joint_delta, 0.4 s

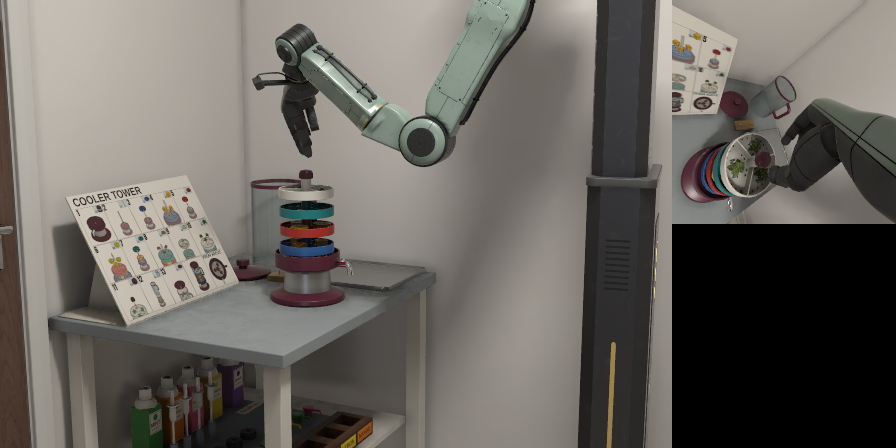R joints -1 22 109 -41 -113 31, 586 -117 348, -20 -13 -97, 54 -84 0, 25, tips 19 25 148, 20 87 150, 8 53 89, -13 48 80. Torso joints 833. Camera -238 1842 548, 35 -92 -17, -93 -36 -1

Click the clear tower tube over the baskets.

R500500500501499494499t500500500i500499500m500500500r500500500
